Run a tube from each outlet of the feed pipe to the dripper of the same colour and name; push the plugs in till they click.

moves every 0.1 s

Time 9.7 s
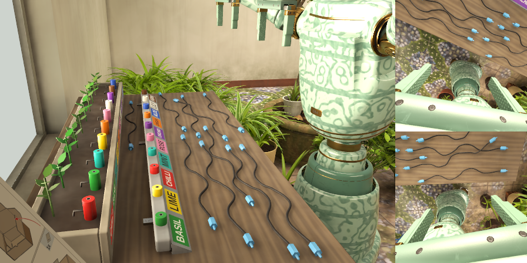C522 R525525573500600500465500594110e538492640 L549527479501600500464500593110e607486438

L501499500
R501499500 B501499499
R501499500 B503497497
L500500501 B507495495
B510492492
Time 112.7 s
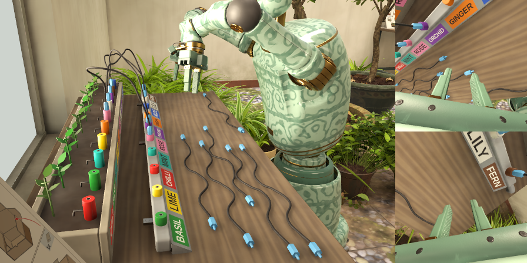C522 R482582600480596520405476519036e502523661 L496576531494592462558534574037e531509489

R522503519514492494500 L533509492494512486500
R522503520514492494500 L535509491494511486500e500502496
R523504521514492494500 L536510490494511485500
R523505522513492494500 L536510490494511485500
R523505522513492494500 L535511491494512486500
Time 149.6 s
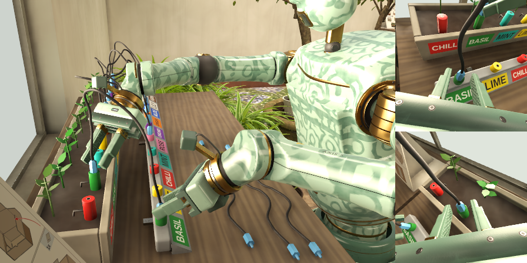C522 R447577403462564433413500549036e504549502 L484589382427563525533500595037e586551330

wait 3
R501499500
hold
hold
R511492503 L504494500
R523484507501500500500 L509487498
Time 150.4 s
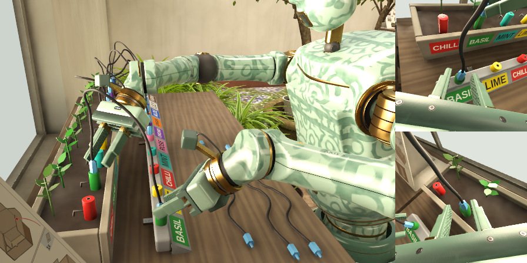C522 R450575403462564433413500549036e504548503 L485588382427563525533500595037e586551330

R536480512502500500500 L515482498499501499500
R545481514503499499500 L519482497498502498500
R551487516504498499500e499476527 L521485498497502498500
R554492517505498499500e501476522 L522489498496502497500
R554494517508497498500e504475516 L523489499494503495500
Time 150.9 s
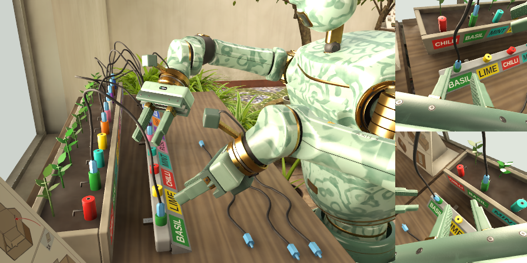C522 R475568411464568436412498547036e502536517 L496580380430568524536503593037e594549329

R552493516511496498500e507471507 L524487500492505493500
R541489512514495497500 L520485501489507491500
R528486508517494497500 L515484503487508489500
R515489510518494497500 L509487503487508488500
R508493516518494497500 L506490503487508488500
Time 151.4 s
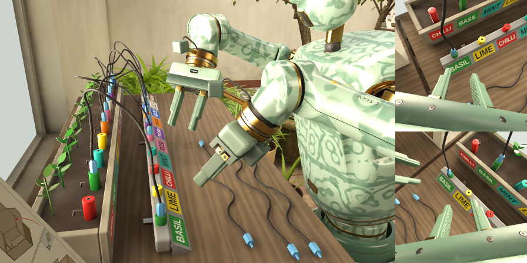C522 R491562418472585454408490537036e507522516 L504572381447583517550514586037e591544330

R504498522517494496500 L505495503486509488500
R502502526517493496500 L504498502486509488500
R501504529517493497500 L503500502486508488500
R500505531517494498500 L503501502487508489500
R500507533517494497500e502496502 L503502502487508489500e478482512
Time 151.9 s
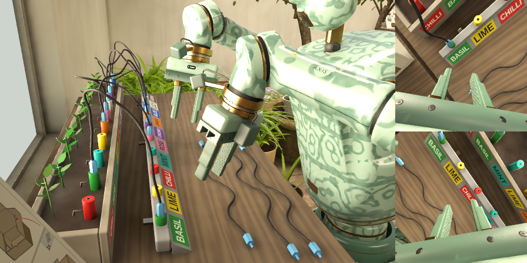C522 R491563431481595477404486523036e509517515 L506572382467594503565520573037e577536334

R500508533517494497500e503494503 L503504502486508489500
R499509534517495497500 L502504502486508489500
R499509536518495498500 L502504501487508489500
R499510536518494498500 L503505501487508489500
R499511537517494497500 L503506501486509489500
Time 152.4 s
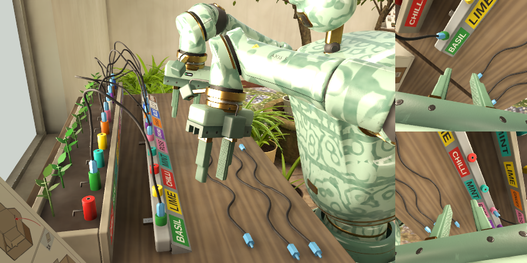C522 R490569452487599510401486506036e511515517 L507575383488597481581521555037e565528341

R498512538517494497500 L502506501486509489500
R498512538517495497500 L502506501486508489500
R499512537517495497500 L503507501487508489500
R500513537517494497500 L503507501487508489500
R499514538518494498500 L503508501486508488500
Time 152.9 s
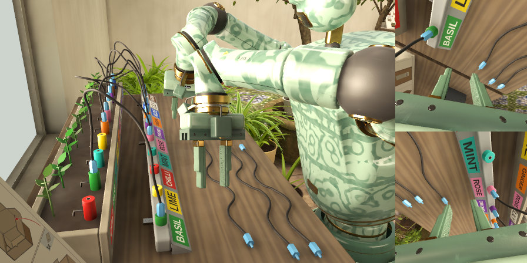C522 R489576472489592539401492492036e511514520 L508579383504591458592513536037e555522351

R499516538517494498500 L503510501486508489500
R499518537517494497500 L504513501487508489500
R499519535516495497500 L504515501488508489500
R500521528513496498500 L502517500490507492500
R500520519509497499500 L501517500493504495500
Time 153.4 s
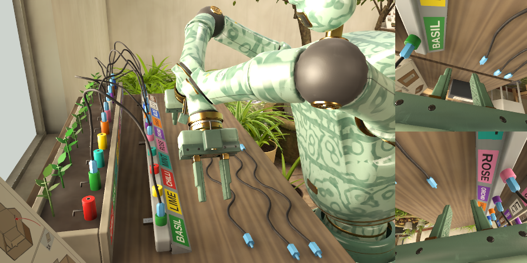C522 R488586490488578561402500481036e509517522 L509587384512578439598501521037e545521362

R501512509 L501511500497502497500
hold
R501499500500500500500
L501499501500500501500
hold
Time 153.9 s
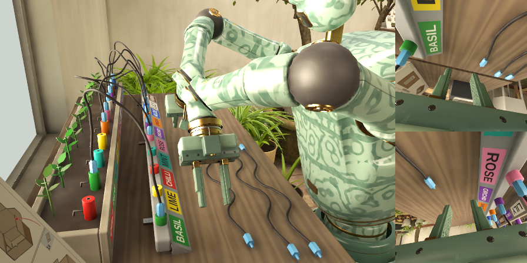C522 R488588491488577563402500480036e508518522 L509589384513577437598500520037e543522364

hold
L501499500 B499500500
B491504500
B478509500
B467513499
